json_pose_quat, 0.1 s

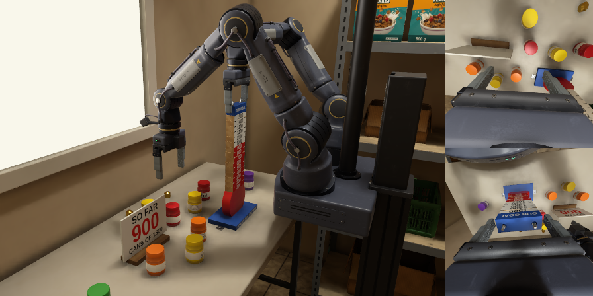R 332 81 403, 0 0 -100, 0 100 0, 107. L 461 281 222, 0 0 -100, 0 -100 0, 107. Base. Camera -172 1147 626, 44 -85 -30, -89 -47 1
{"right": {"position": [0.332, 0.081, 0.403], "rotation": [0.000, 0.002, -1.000, 0.000], "gripper": 0.107}, "left": {"position": [0.461, 0.281, 0.222], "rotation": [0.001, -1.000, -0.002, 0.001], "gripper": 0.107}, "base": [0.000, 0.000, 0.000]}

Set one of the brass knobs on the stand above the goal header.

{"right": {"position": [0.321, 0.081, 0.410], "rotation": [-0.001, 0.002, -1.000, 0.000]}}
